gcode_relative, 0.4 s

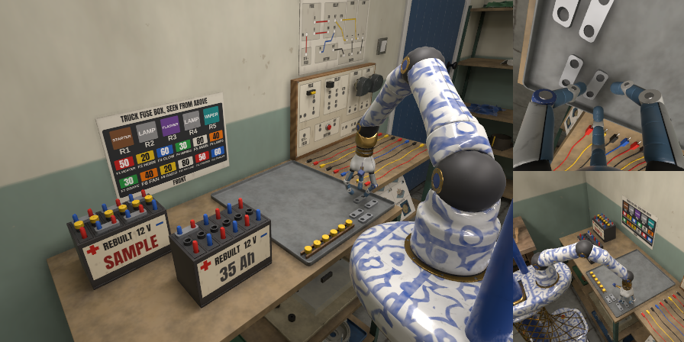R 479 -328 47, 1 0 -100, 100 1 1, 42, tips 0 -29 147, 25 14 147, -25 14 147. Base. Camera -104 615 666, 71 -55 -45, -63 -77 -4

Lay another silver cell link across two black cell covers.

G91 G1 X0.3 Y-0.7 Z-23.5 A0.4 B0.2 C0.3 S42.3
